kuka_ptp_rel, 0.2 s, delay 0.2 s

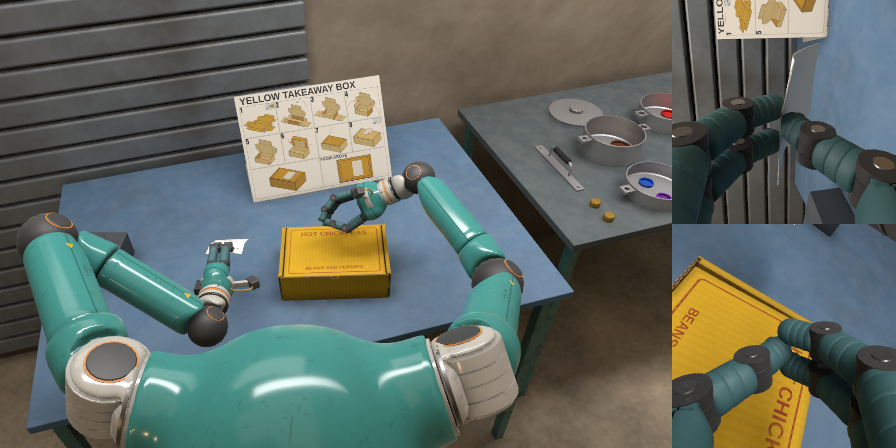R joints 66 39 -30 67 107 -72 -10, 596 -63 169, 4 86 -50, 83 25 49, 0, tips 0 -4 145, 12 5 146, -12 4 146. L joints 98 57 -114 142 -9 -103 124, 480 160 194, 98 0 -22, -22 0 -98, 0, tips 0 6 145, 12 -7 147, -12 -8 146. Torso joints 460. Base. Camera -352 -59 1029, 74 -2 -68, -5 -100 -3

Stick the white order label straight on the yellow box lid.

R: PTP_REL {A1 0.04, A2 -0.03, A3 -0.04, A4 0.01, A5 -0.04, A6 0.03, A7 0.05}
L: PTP_REL {A1 -0.01, A2 0.10, A3 -0.05, A4 0.01, A5 -0.07, A6 0.07, A7 0.04}
SET_base({forward 0.0, left -28.3, turn_left -0.35})
